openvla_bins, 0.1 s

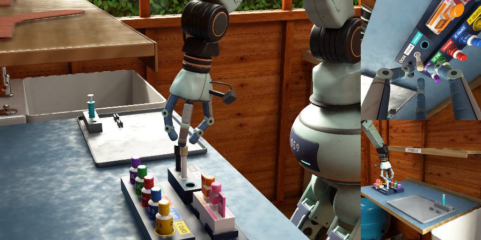R 6 38 1077, -17 95 26, -89 -4 -46, 30, tips 0 -23 146, 20 11 146, -19 11 146. Base. Camera 512, -1 -95 -32

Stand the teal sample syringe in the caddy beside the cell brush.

121 121 137 128 126 128 58 128 128 128 128 128 128 128 128 128 128 128 128
